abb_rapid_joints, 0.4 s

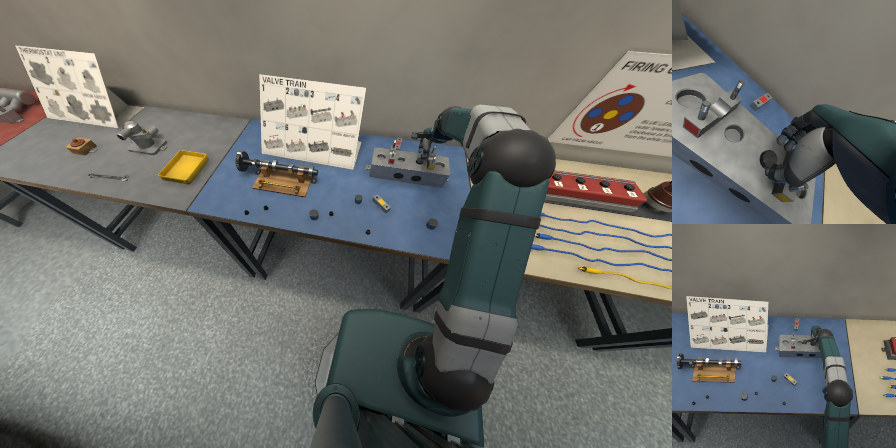R joints -3 42 77 25 0, 754 53 109, 0 0 -100, 100 5 0, 34, tips 15 23 124, 21 72 125, 4 72 126. Torso joints 602. Base. Camera 7 191 680, 52 14 -84, 26 -97 0
MoveAbsJ [-3.1,41.8,76.7,24.7,0.0], vmax, fine, tool0;
g_MoveTo 34.0;
Set_thumb [15.2,22.7,124.2];
Set_index [21.5,71.6,125.1];
Set_middle [3.8,71.9,125.7];
Set_torso [601.8];
Set_base [0.0,0.0,0.0];

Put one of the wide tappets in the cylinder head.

MoveAbsJ [-3.1,40.7,75.8,26.8,0.0], vmax, fine, tool0;
g_MoveTo 34.2;
Set_thumb [15.4,21.7,124.3];
Set_index [21.5,71.4,125.1];
Set_middle [3.8,72.7,125.7];
